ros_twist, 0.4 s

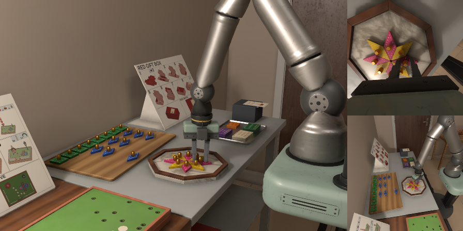R 395 -2 34, 0 0 -100, -86 -51 0, 26. Camera -93 1085 526, 46 -84 -28, -88 -48 1

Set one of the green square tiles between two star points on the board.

twist: {linear: {x: 0.013, y: 0.000, z: 0.056}, angular: {x: 0.00, y: -0.02, z: 0.07}}
gripper: {position: 0.026}
